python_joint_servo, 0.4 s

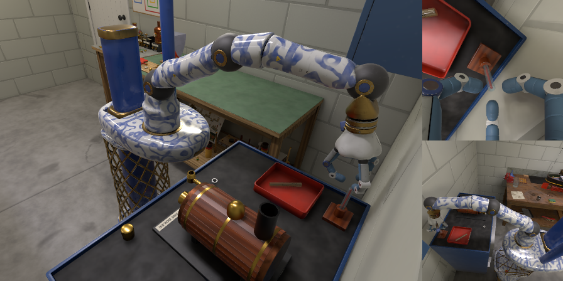R joints -1 53 8 43 -7 72 2, 731 40 120, 22 1 -97, 97 6 22, 30, tips 0 -23 133, 20 11 132, -20 11 133. Torso joints 586. Base. Camera 745 -538 540, -52 64 -57, 76 65 5
arm.servo_j([-0.009, 0.927, 0.135, 0.743, -0.116, 1.252, 0.042])
arm.gripper.move(0.030)
arm.move_thumb(0.000, -0.023, 0.133)
arm.move_index(0.020, 0.011, 0.132)
arm.move_middle(-0.020, 0.011, 0.133)
torso.move(0.586)
base.move(0.000, 0.000, 0.000)

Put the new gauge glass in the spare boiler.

arm.servo_j([-0.001, 0.962, 0.133, 0.750, -0.116, 1.209, 0.034])
arm.gripper.move(0.016)
arm.move_thumb(0.000, -0.016, 0.132)
arm.move_index(0.013, 0.008, 0.132)
arm.move_middle(-0.013, 0.007, 0.132)
